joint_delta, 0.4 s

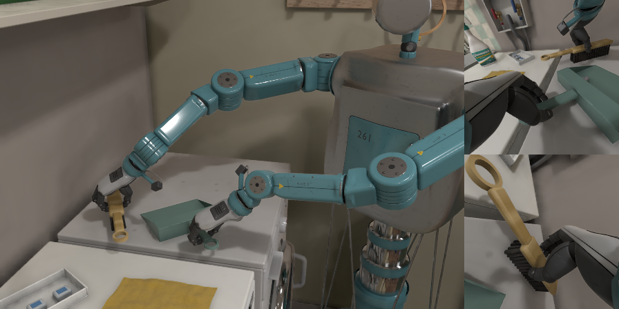R joints 92 31 -123 43 65 -50 48, 659 -474 52, -15 -39 -91, 93 -37 0, 35, tips 15 20 124, 21 69 126, 4 70 125. L joints 71 -12 -86 51 42 -41 75, 547 -209 39, -9 -46 -88, -98 19 0, 19, tips 16 -29 124, 21 -63 125, 4 -63 125. Torso joints 328. Camera 1088 539 665, -59 -70 -40, -76 65 0

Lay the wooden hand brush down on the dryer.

R500501501501499499500505t500497500i500502500m500503500 L502501502503501497500504t500502500i500497500m500497500
